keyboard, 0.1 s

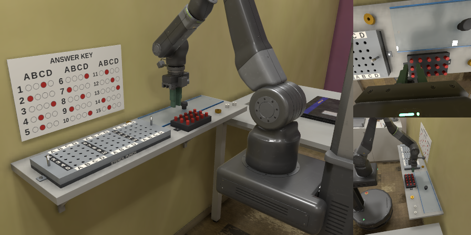R 0 401 1200, 0 100 0, 65 0 76, 21. Base. Camera 498, 0 36 93, 100 -1 0

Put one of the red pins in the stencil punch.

> f7 s2
